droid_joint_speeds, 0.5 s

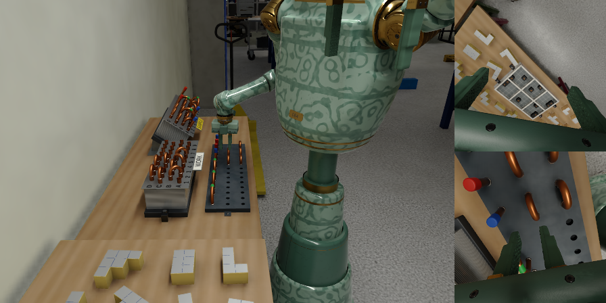R joints -39 23 20 106 57 -88 -35, 127 -443 87, 0 0 -100, -75 67 0, 27. L joints -21 131 26 88 163 -109 51, 413 414 637, 0 0 -100, -1 100 0, 110. Torso joints 572. Base. Camera 848 739 727, -47 -77 -43, -85 53 -2

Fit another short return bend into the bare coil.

[-0.02, 0.01, -0.04, -0.20, -0.06, 0.26, -0.43, 0.76, 0.00, 0.00, 0.00, 0.00, 0.00, 0.00, 0.00, 0.00, 0.000, 0.000, 0.000, 0.000]
